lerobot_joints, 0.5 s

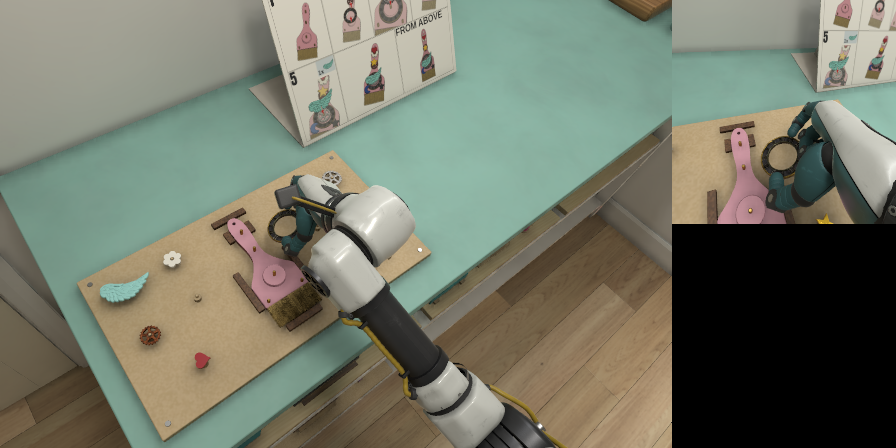R joints 31 20 95 8 -77 57, 617 -369 54, 35 31 -89, 67 -74 1, 32, tips 16 14 110, 16 78 109, 6 45 63, -10 42 57, -22 41 51. Torso joints 272. Base. Camera 343 -71 670, 29 -48 -83, -76 -64 10
{"j1.pos": 31.2, "j2.pos": 20.3, "j3.pos": 94.8, "j4.pos": 8.0, "j5.pos": -76.6, "j6.pos": 56.8, "grip.pos": 34, "thumb_x.pos": 15.6, "thumb_y.pos": 14.1, "thumb_z.pos": 110.2, "index_x.pos": 15.9, "index_y.pos": 78.4, "index_z.pos": 108.9, "middle_x.pos": 6.1, "middle_y.pos": 44.6, "middle_z.pos": 63.0, "ring_x.pos": -9.6, "ring_y.pos": 41.6, "ring_z.pos": 56.9, "little_x.pos": -21.7, "little_y.pos": 41.5, "little_z.pos": 51.4, "t1.pos": 271.9, "forward.pos": 0.0, "left.pos": 0.0, "turn_left.pos": 0.0}

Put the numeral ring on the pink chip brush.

{"j1.pos": 24.6, "j2.pos": 18.4, "j3.pos": 103.8, "j4.pos": 14.7, "j5.pos": -77.5, "j6.pos": 47.5, "grip.pos": 19, "thumb_x.pos": 15.5, "thumb_y.pos": 21.1, "thumb_z.pos": 109.5, "index_x.pos": 16.8, "index_y.pos": 72.4, "index_z.pos": 108.0, "middle_x.pos": 6.1, "middle_y.pos": 44.6, "middle_z.pos": 63.0, "ring_x.pos": -10.1, "ring_y.pos": 42.1, "ring_z.pos": 56.4, "little_x.pos": -21.3, "little_y.pos": 41.1, "little_z.pos": 51.6, "t1.pos": 271.9, "forward.pos": 0.0, "left.pos": 0.0, "turn_left.pos": 0.0}
